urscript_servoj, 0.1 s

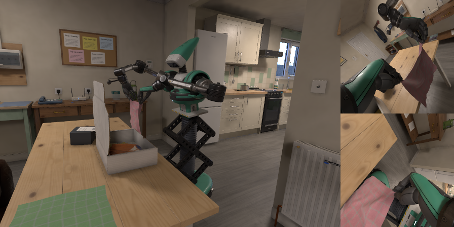R joints 128 30 -118 88 130 -103 137, 435 -111 1001, -41 47 -78, -20 -88 -42, 0, tips 14 48 122, 23 53 126, 5 48 125, -12 47 122, -28 49 109. L joints 74 77 -59 142 67 -46 30, 428 105 1013, 25 -23 -94, -71 62 -34, 0, tips 13 -48 124, 22 -51 126, 4 -48 126, -13 -47 122, -28 -49 109. Torso joints 221. Base. Camera 837 1292 1205, -46 -87 -21, -89 46 3
servoj([2.2344, 0.5152, -2.0650, 1.5443, 2.2758, -1.8054, 2.3951]) # right
rq_move(255) # right
set_thumb([0.014, 0.048, 0.122]) # right
set_index([0.023, 0.053, 0.126]) # right
set_middle([0.005, 0.048, 0.125]) # right
set_ring([-0.012, 0.047, 0.122]) # right
set_little([-0.028, 0.049, 0.109]) # right
servoj([1.2846, 1.3494, -1.0259, 2.4714, 1.1636, -0.8068, 0.5302]) # left
rq_move(255) # left
set_thumb([0.013, -0.048, 0.124]) # left
set_index([0.022, -0.051, 0.126]) # left
set_middle([0.004, -0.048, 0.126]) # left
set_ring([-0.013, -0.047, 0.122]) # left
set_little([-0.028, -0.049, 0.109]) # left
set_torso([0.221])
set_base([0.000, 0.000, 0.0000])

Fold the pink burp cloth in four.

servoj([2.2261, 0.5015, -2.0660, 1.5244, 2.2569, -1.7981, 2.3905]) # right
set_thumb([0.020, 0.078, 0.104]) # right
set_index([0.019, 0.028, 0.114]) # right
set_middle([0.005, 0.037, 0.119]) # right
set_ring([-0.012, 0.046, 0.122]) # right
servoj([1.2774, 1.3317, -1.0319, 2.4432, 1.1592, -0.8012, 0.5128]) # left
rq_move(254) # left
set_thumb([0.020, -0.083, 0.103]) # left
set_index([0.018, -0.027, 0.114]) # left
set_middle([0.005, -0.036, 0.119]) # left
set_base([0.000, 0.000, 0.0002])
